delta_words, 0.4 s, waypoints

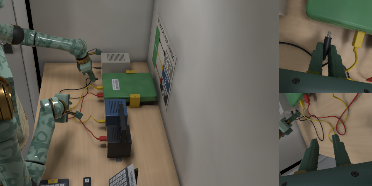R -223 901 966, 14 64 75, -2 76 -65, 26. L -161 1001 1309, 35 93 5, 14 0 -99, 11. Base. Camera 1064, 5 64 77, 100 -8 0

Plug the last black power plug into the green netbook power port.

R right 0 tipaway 0 L right 7 down 11 away 2 tipaway 0 close 10 B500500500
